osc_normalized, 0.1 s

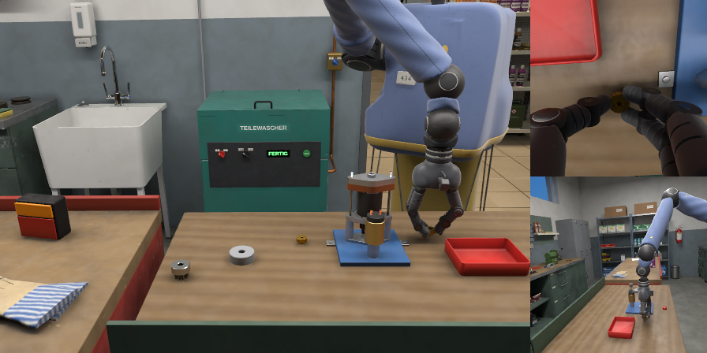R 563 170 39, -1 0 -100, 42 -91 0, 12, tips 0 -20 176, 15 14 178, -15 14 177. Base. Camera 1694 437 578, -78 -53 -34, -56 83 -2

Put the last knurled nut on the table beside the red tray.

[-0.002, 0.000, -0.028, 0.000, 0.000, 0.000, 1.00, 0.000, -0.008, 0.005, 0.000, 0.000, 0.000, 0.000, 0.006, 0.003, 0.000, 0.000, 0.000]
